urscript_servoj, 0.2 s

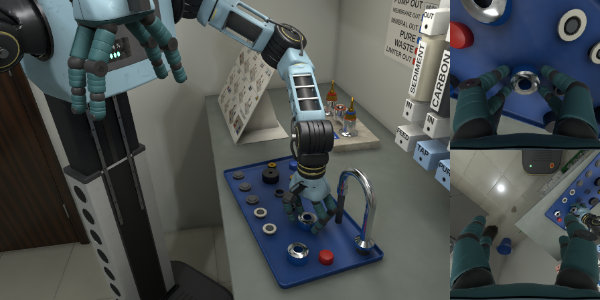R joints -22 134 47 119 -47 84 143, 366 -188 444, 0 0 -100, 0 100 0, 112, tips 19 -66 131, 19 66 131, -19 66 131, -19 -66 131. L joints 55 31 -86 80 -118 72 -134, 468 138 25, -1 0 -100, -99 12 1, 45, tips 19 30 131, 19 -30 131, -19 -30 131, -19 30 131. Torso joints 828. Base. Camera 717 -435 586, -56 66 -51, 79 61 -7
servoj([-0.3756, 2.3378, 0.8190, 2.0835, -0.8183, 1.4607, 2.4972]) # right
rq_move(0) # right
set_thumb([0.019, -0.066, 0.131]) # right
set_index([0.019, 0.066, 0.131]) # right
set_middle([-0.019, 0.066, 0.131]) # right
set_ring([-0.019, -0.066, 0.131]) # right
servoj([0.9659, 0.5339, -1.5067, 1.4004, -2.0528, 1.2508, -2.3309]) # left
rq_move(153) # left
set_thumb([0.019, 0.030, 0.131]) # left
set_index([0.019, -0.030, 0.131]) # left
set_middle([-0.019, -0.030, 0.131]) # left
set_ring([-0.019, 0.030, 0.131]) # left
set_torso([0.828])
set_base([0.000, 0.000, 0.0000])

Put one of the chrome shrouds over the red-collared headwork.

servoj([0.9609, 0.5296, -1.5092, 1.3902, -2.0575, 1.2417, -2.3332]) # left
rq_move(152) # left
set_thumb([0.018, 0.031, 0.131]) # left
set_index([0.019, -0.031, 0.131]) # left
set_ring([-0.019, 0.031, 0.131]) # left
set_base([0.000, 0.000, -0.0001])
